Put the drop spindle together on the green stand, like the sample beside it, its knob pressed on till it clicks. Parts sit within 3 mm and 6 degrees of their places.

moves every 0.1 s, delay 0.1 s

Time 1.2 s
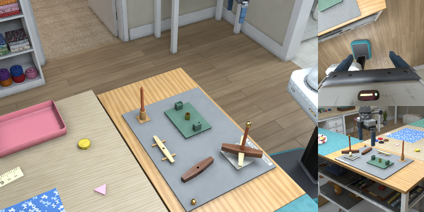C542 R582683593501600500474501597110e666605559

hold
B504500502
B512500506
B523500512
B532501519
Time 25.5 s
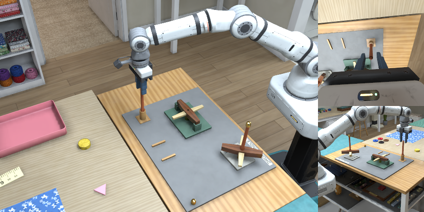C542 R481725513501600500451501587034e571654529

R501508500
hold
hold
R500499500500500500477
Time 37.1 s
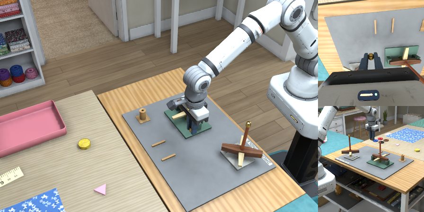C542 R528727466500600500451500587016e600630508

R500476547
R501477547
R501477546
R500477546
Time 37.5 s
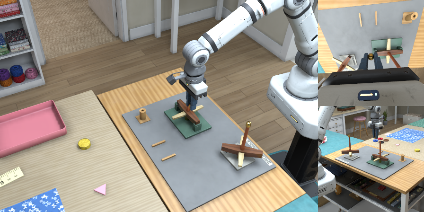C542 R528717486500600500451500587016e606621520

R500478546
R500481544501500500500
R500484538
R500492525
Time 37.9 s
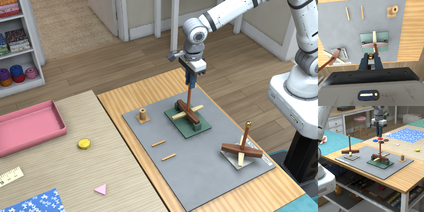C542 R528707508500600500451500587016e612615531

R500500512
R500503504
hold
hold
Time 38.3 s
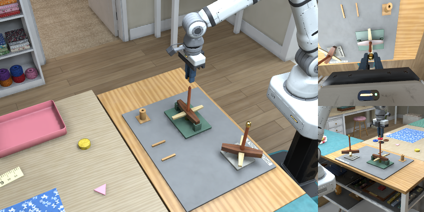C542 R528707511501600501451500587016e612615532

hold
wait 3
R501504499500501500500
R502509499
R501513499
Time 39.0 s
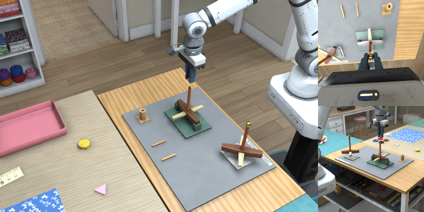C542 R529709511501600501452500588016e612615532

R501513499
R500510500
R500507500
R500505500
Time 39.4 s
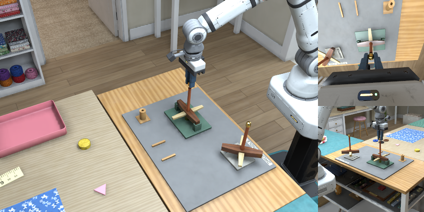C542 R529713511501600501452500588016e611616531

R500504500
hold
R501501500
hold
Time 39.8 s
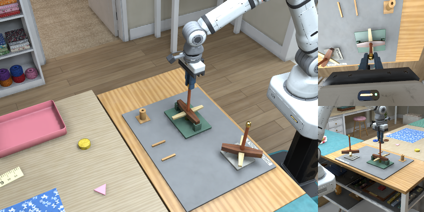C542 R529715511501600501452500588016e610616531

hold
hold
R500502500
R500505500
R500506500
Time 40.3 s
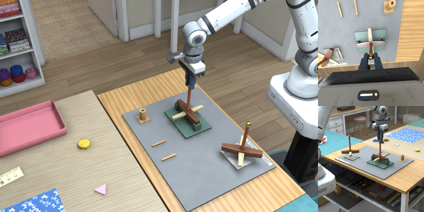C542 R529716510501600501452500588016e610616531

R500506500500501499500
R500508500
R500509500
R500510501
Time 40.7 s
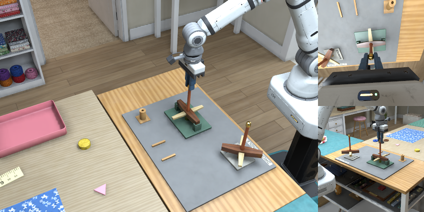C542 R529716510501600500453500588016e609617531

R500510500
R500510500
hold
hold
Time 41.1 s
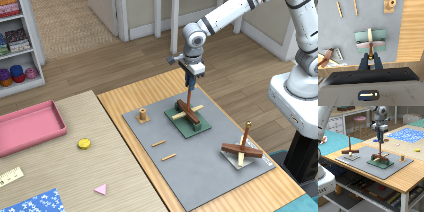C542 R529717510501600500452500588016e609617531

hold
hold
R500504500
R500500500
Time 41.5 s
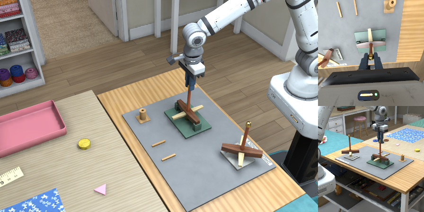C542 R529717511501600500453500588016e609617531

R500497500
R501494500
R501493500
R500495500
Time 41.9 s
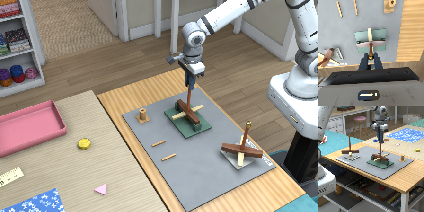C542 R529715510501600500453500588016e610616531

R500497500
hold
hold
hold
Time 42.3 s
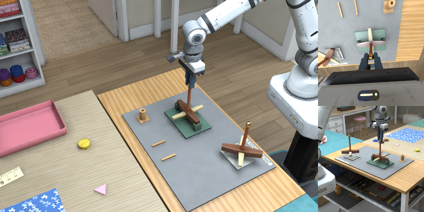C542 R529714510501600500453500588016e610616531

hold
R500503500
R500507501
R500507501
R500504500500500500514
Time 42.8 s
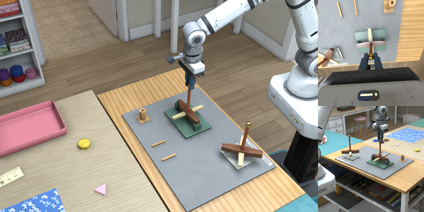C542 R529716511501600500453500588016e610616531

hold
hold
hold
R501499500500500500514
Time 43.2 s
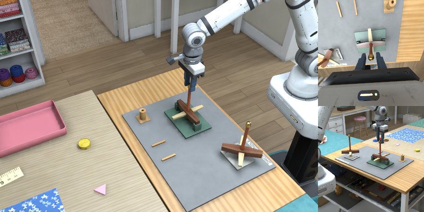C542 R529717510501600500453500588030e609617531

R501493500
R500486500
R500475500
R500467500
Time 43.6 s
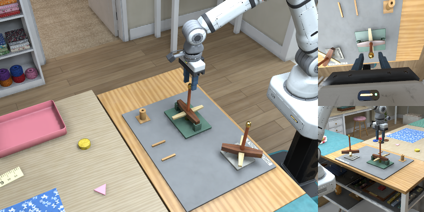C542 R529710510501600500453500588044e611615532

R501464501
R500467500
R500474500
R500482500
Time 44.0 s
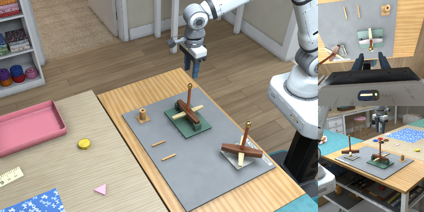C542 R529698510501600500453500588044e615614532

R500491500
R500497500
hold
hold
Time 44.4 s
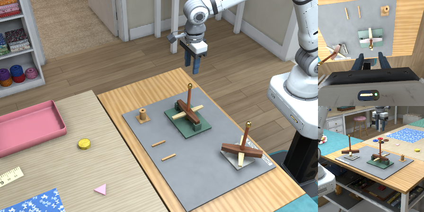C542 R529694510501600501453500588044e616613533

hold
hold
hold
hold
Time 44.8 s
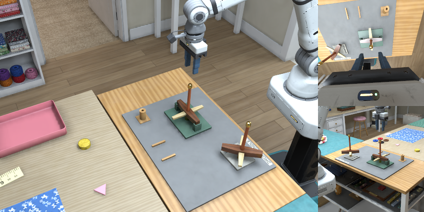C542 R529694510501600500453500588044e616613533

hold
hold
hold
hold
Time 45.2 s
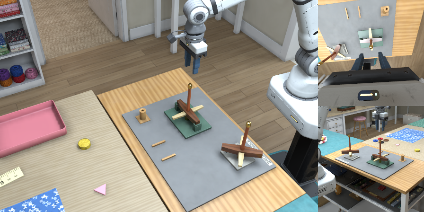C542 R529694510501600500453500588044e616613533

done
